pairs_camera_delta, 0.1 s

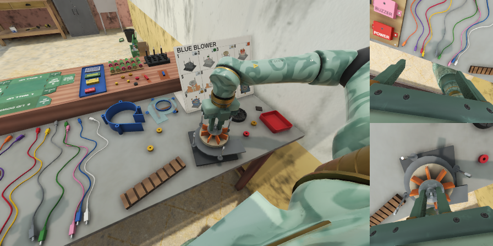R 113 14 534, 0 68 74, 98 -14 13, 22. L -488 114 210, 0 68 73, 86 -38 35, 110. Base. Head -31 47. Camera 524, 0 -68 -73

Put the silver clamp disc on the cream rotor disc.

R: position x=+0 y=+1 z=+1 rotation rx=+0.0 ry=-0.1 rz=+0.0 grip=+11 | L: position x=+0 y=+0 z=+0 | base forward=+0 left=+0 turn_left=+0.0 | head pan=+0.1 tilt=+0.0
